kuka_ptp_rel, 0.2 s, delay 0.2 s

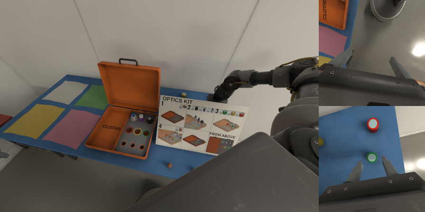R joints 93 74 -126 98 -46 -21 -33, 456 -599 61, 27 -21 -94, -61 -80 0, 56. L joints 147 51 -131 139 -70 27 -130, 360 340 345, 0 0 -100, -87 50 0, 110. Torso joints 788. Base. Head -26 49. Camera 120 -34 681, 59 -29 -75, -43 -90 0

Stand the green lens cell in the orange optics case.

R: PTP_REL {A1 -1.76, A2 -1.30, A3 -0.22, A4 -2.11, A5 2.05, A6 0.60, A7 -0.44}
L: PTP_REL {A1 -0.02, A2 0.06, A3 -0.04, A4 -0.03, A5 -0.02, A6 -0.04, A7 -0.09}
